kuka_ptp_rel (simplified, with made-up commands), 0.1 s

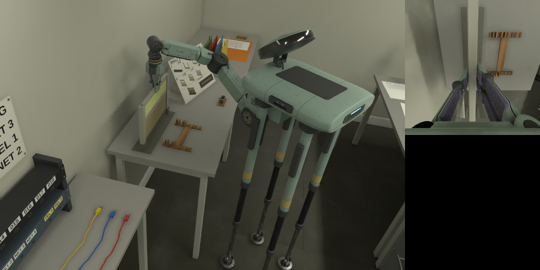R joints 9 116 -80 72 -68 107 124, 707 288 286, 0 -1 -100, -83 -56 0, 15. Torso joints 618. Base. Camera -634 1243 1188, 57 -57 -59, -67 -74 8

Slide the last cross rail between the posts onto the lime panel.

PTP_REL {A1 0.10, A2 -0.21, A3 -0.13, A4 0.39, A5 -0.08, A6 -0.30, A7 0.17}
GRIP(7.7)
